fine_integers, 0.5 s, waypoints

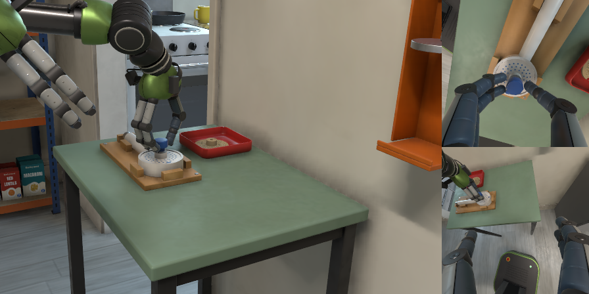R 404 -55 1092, 57 29 -77, 31 -94 -13, 126, tips 0 -75 146, 12 74 147, -12 74 147. L 572 218 922, 0 -1 -100, 81 59 -1, 29, tips 0 23 145, 12 -23 146, -12 -23 146. Base. Camera 440 -747 1256, 24 91 -33, 97 -24 3
40409,-5498,109157,-27345,-3724,-9489,12610,0,-7488,14558,1151,7363,14674,-1152,7364,14674,57208,21770,92176,-14271,-27981,140,2925,0,2334,14499,1151,-2292,14643,-1152,-2310,14603,0,0,0

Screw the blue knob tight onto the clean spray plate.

40435,-5523,109144,-27348,-3731,-9504,12610,0,-7483,14560,1152,7361,14675,-1151,7361,14675,57220,21851,92235,4685,-31108,68,3655,0,2737,14496,1152,-2651,14639,-1151,-2601,14598,1,7,-1
